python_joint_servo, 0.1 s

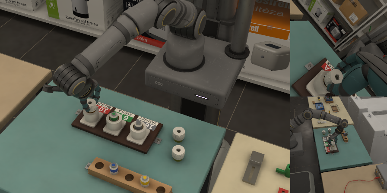R joints 2 46 -20 65 -1 105 154, 453 -143 926, 0 0 -100, -100 -10 0, 26, tips 12 19 104, 18 58 105, 4 57 105. Torso joints 498. Base. Camera 1153 365 1775, -65 -31 -69, -43 90 0
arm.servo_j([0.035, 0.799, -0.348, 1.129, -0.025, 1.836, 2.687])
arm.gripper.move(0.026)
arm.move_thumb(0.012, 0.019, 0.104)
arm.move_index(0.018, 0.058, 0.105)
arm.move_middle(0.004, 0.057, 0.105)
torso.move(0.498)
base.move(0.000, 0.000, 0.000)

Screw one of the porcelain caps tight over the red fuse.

arm.servo_j([0.046, 0.814, -0.350, 1.108, -0.002, 1.852, 2.714])
arm.gripper.move(0.011)
arm.move_thumb(0.018, 0.041, 0.097)
arm.move_index(0.017, 0.044, 0.101)
arm.move_middle(0.004, 0.049, 0.102)
